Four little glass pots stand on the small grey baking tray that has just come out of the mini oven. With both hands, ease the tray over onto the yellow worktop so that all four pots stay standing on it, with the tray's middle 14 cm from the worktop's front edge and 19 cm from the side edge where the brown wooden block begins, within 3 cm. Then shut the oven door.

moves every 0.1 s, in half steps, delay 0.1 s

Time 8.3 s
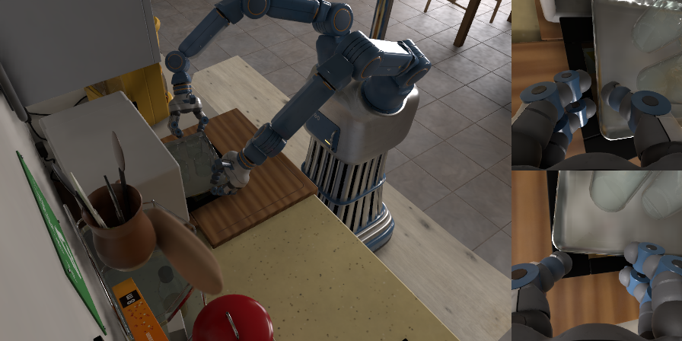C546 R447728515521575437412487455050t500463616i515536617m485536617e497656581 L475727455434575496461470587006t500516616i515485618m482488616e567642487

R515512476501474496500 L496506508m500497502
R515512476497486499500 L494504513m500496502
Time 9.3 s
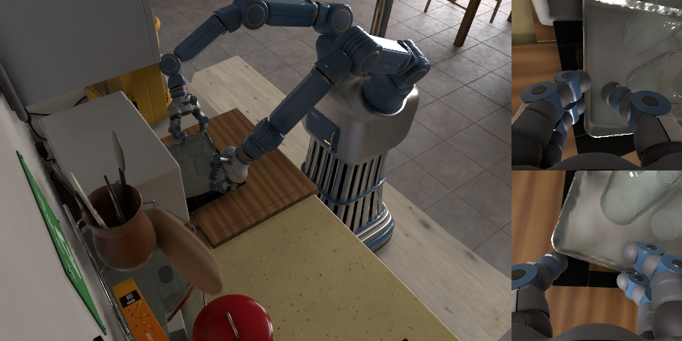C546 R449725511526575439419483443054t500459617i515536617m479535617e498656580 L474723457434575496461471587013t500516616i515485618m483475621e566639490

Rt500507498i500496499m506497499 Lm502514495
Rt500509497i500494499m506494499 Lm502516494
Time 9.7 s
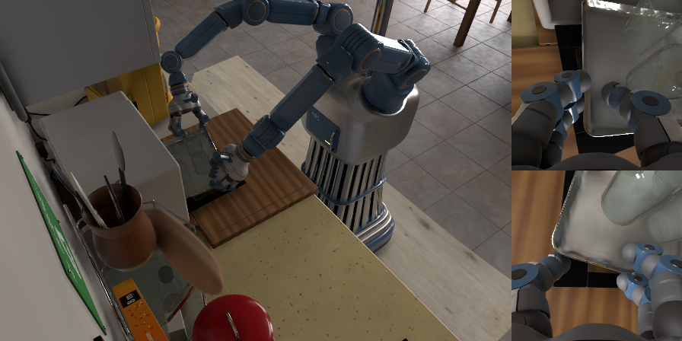C546 R449724511526575439419482444046t500464615i515532617m478533616e498655581 L474722457434575496461471587012t500516616i515485618m485477621e566639491

Rm508504502 Lm501518491
Rt500499501m509504501 Lm500519491
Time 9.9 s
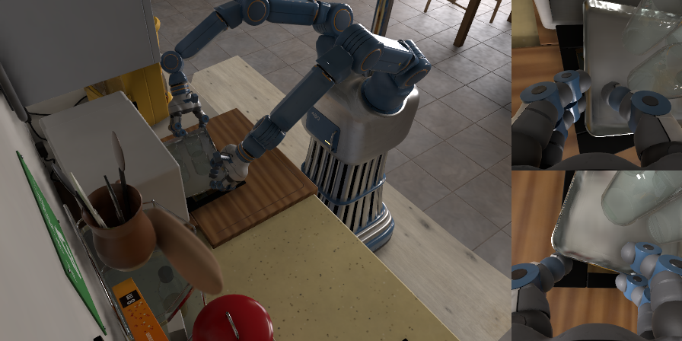C546 R449724511526575439419482444047t500464615i515534617m477533616e498655581 L474722457435575495461471587011t500516616i515485618m485479620e566639491

Rt500499501m510505501 Lm500519490
Rm511505501
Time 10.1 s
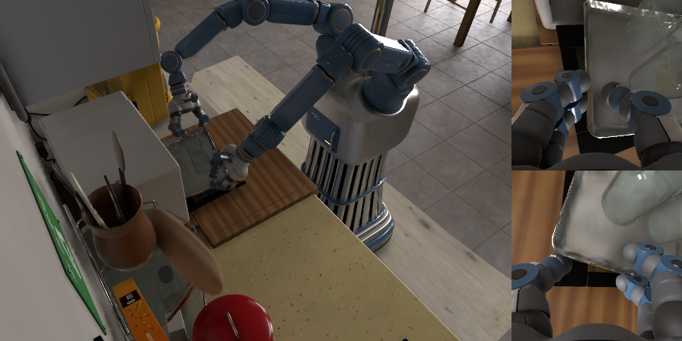C546 R449724511526575439419482444048t500464615i515535617m477533616e498655581 L474722457435575495460471587010t500516616i515485618m486481619e566639491

R508500491t500498501m512505502 L494502513m500518490
R509504489499496498500m513505502 L494506513
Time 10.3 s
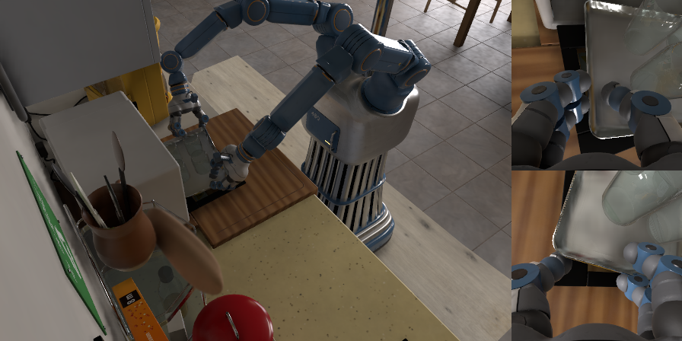C546 R449724512526575439419482444048t500464616i515535617m478534616e498655581 L474722456435575495460471587009t500516616i515485618m486483619e566639491

R509510489499496496500m514505502 L494510513m499517490
R511514488500496494500m515505501 L492516513m499516490
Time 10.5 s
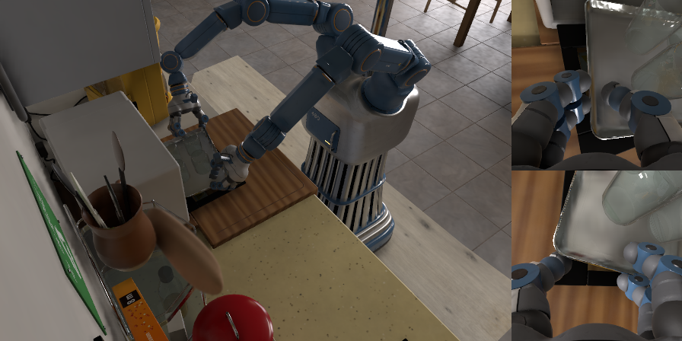C546 R449725512526575439419483444049t500463616i515535617m478535617e497657580 L474723456434575495460471587008t500516616i515485618m486484618e566639490

R511516488502496493500m515504501 L492518515m499516490
R511516488501496491500m515504500 L492518515
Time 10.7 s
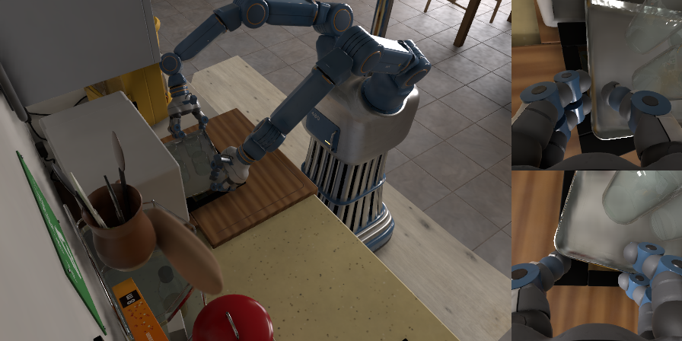C546 R449727512527575440419485444051t500462616i515535617m480536617e497659580 L474725456435575495460471587008t500516616i515485618m486485617e566641489

R513512487499496492500m516503500 L492514515
R511514488500496494500m515502500 L490512516m498514491
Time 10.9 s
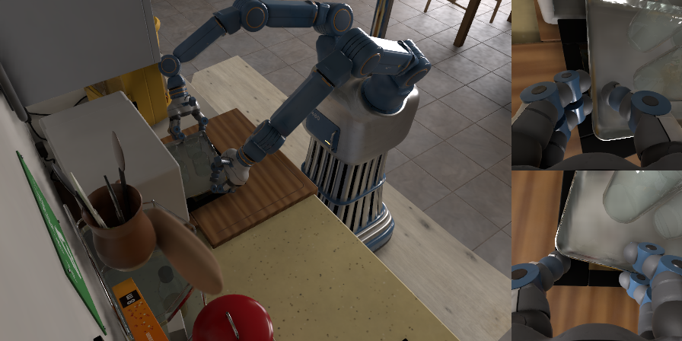C546 R449727512529575441418487444051t500462616i515535617m481537617e497660579 L474726456434575495460471587008t500516616i515485618m486486617e566641489

R508512491499500496500m515501500 L494508508m497514492
R504510501497508499500m516501500 L499504496
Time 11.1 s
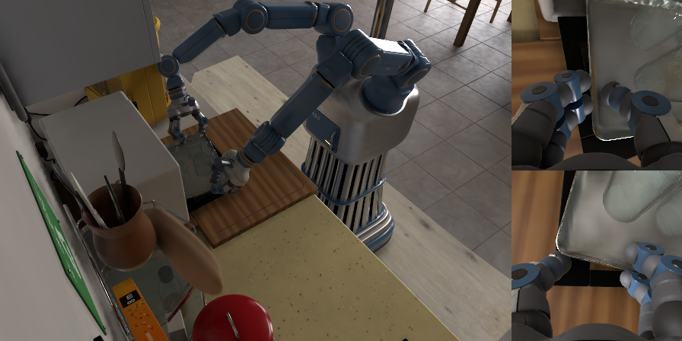C546 R449728512530575441418489444051t500463616i515535617m483538617e496662579 L475727456434575495460471587007t500516616i515485618m487487616e566642488

R500506513496514506500t500499500 L504500486m497513493
R492500528494514513500t500499500m512500499 L508496479m498510494
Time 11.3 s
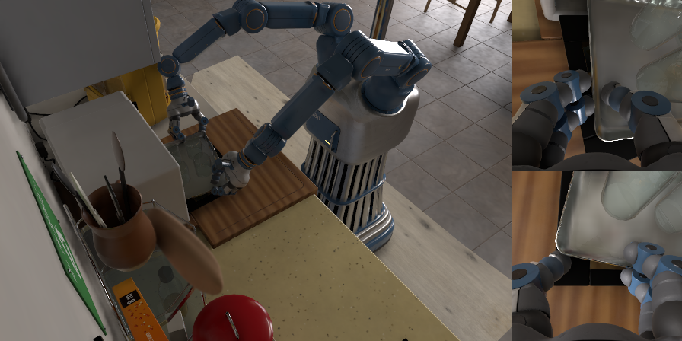C546 R448728512527574439415489449051t500463616i515535617m488538618e497657581 L475727454434575496461471587005t500516616i515485618m484491614e567643487

R486496528492512520500t500499500m510499498 L499494479m499506497
R480492515491512524500m504498499 L484496482m500501500
